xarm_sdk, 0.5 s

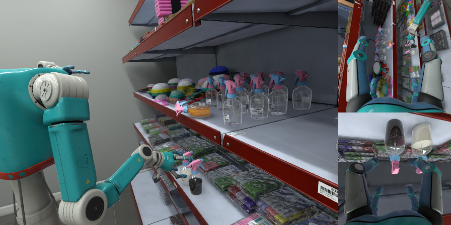R 401 -432 169, 72 -46 -51, 68 39 62, 86, tips 0 -50 123, 49 0 123, 0 49 123, -49 0 123. L 348 69 594, 3 -93 -36, -90 14 -42, 126, tips 0 73 123, 73 0 123, 0 -73 123, -73 0 123. Camera -343 -773 599, 87 44 -22, 43 -90 -11
right.set_servo_cartesian([401.3, -432.0, 168.7, 129.6, 36.7, 83.7])
right.set_gripper_position(578)
right.move_thumb(0.0, -50.4, 123.0)
right.move_index(49.0, 0.0, 123.5)
right.move_middle(0.0, 48.7, 123.4)
right.move_ring(-48.8, 0.0, 123.3)
left.set_servo_cartesian([348.0, 68.6, 594.0, -130.8, -56.2, -142.7])
left.set_gripper_position(850)
left.move_thumb(0.0, 72.7, 123.1)
left.move_index(72.8, 0.0, 123.1)
left.move_middle(0.0, -72.8, 123.1)
left.move_ring(-72.8, 0.0, 123.1)

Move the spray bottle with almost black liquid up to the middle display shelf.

right.set_servo_cartesian([450.6, -462.8, 145.3, 129.5, 36.7, 83.7])
right.set_gripper_position(486)
right.move_thumb(0.0, -43.5, 123.0)
right.move_index(40.6, 0.0, 123.2)
right.move_middle(0.0, 40.3, 123.2)
right.move_ring(-40.4, 0.0, 123.1)
left.set_servo_cartesian([348.5, 68.5, 593.9, -130.8, -56.1, -142.7])
